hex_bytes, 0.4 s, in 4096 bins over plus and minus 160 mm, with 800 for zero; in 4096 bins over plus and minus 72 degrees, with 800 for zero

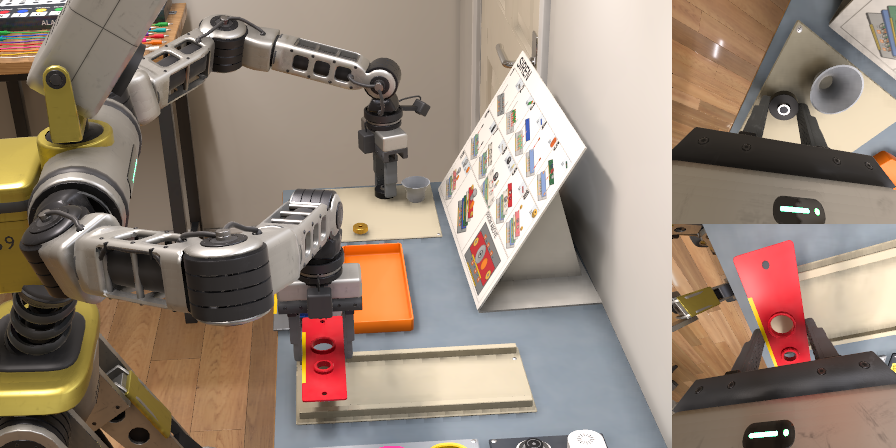R -57 853 1242, 0 100 0, 100 0 2, 57. L 50 893 1824, 0 100 0, 34 0 -94, 39. Base. Camera 912, -2 47 88, 100 5 0

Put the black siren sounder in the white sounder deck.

8008008008008008008BE66A9C867D8017FE7D4B3D800800800
